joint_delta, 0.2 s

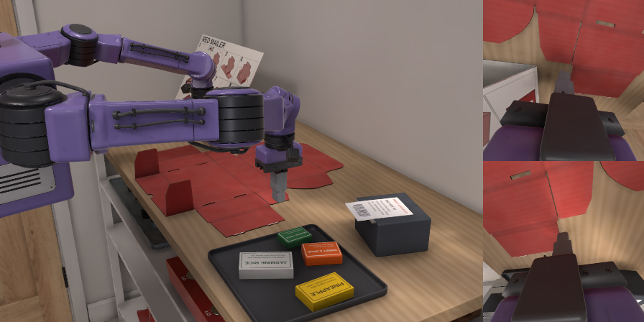R joints 87 24 76 70 -60 -90 -10, 589 -123 39, -2 0 -100, 99 -12 -2, 0. L joints 91 34 67 54 -50 -86 -54, 640 312 41, -1 -1 -100, -99 12 1, 0. Torso joints 797. Base. Camera -72 -1025 596, 49 78 -39, 84 -54 -3

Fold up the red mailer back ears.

R487484496469487519481500 L480475500460496519480501 B500500500
